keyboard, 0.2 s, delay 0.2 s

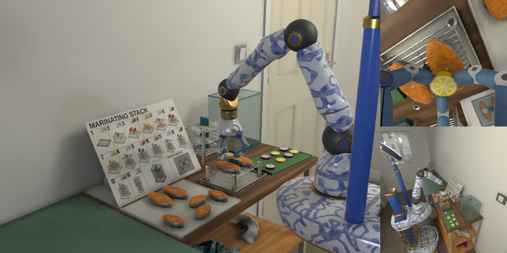R 131 601 1514, 1 100 1, -98 1 20, 34, tips 0 -25 132, 21 12 132, -22 12 132. Base. Camera 704, 0 30 95, 100 1 0

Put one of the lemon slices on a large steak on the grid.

> f1 x15 index 1 -1 1
